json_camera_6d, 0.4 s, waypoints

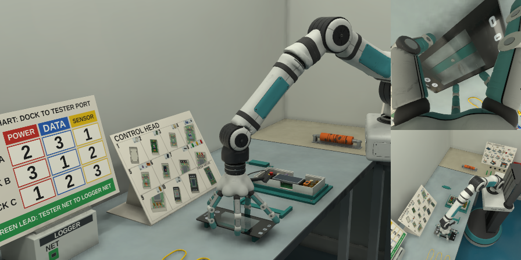R 116 263 1309, 3 97 25, -58 22 -78, 119, tips 0 -70 147, 113 -37 129, 38 53 147, -39 54 147, -113 -36 129. Base. Camera 616, -3 -97 -25
{"arm": {"position": [0.116, 0.263, 1.309], "rotation": [0.812, 0.126, -0.570, -0.583, 0.218, -0.782], "gripper": 0.119, "thumb": [0.000, -0.070, 0.147], "index": [0.113, -0.037, 0.129], "middle": [0.038, 0.053, 0.147], "ring": [-0.039, 0.054, 0.147], "little": [-0.113, -0.036, 0.129]}, "base": [0.000, 0.000, 0.000]}

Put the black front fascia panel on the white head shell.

{"arm": {"position": [0.116, 0.263, 1.309], "rotation": [0.812, 0.126, -0.570, -0.583, 0.218, -0.782], "gripper": 0.103, "thumb": [0.000, -0.066, 0.147], "index": [0.106, -0.034, 0.135], "middle": [0.037, 0.049, 0.147], "ring": [-0.037, 0.050, 0.147], "little": [-0.105, -0.034, 0.136]}, "base": [0.000, 0.000, 0.000]}
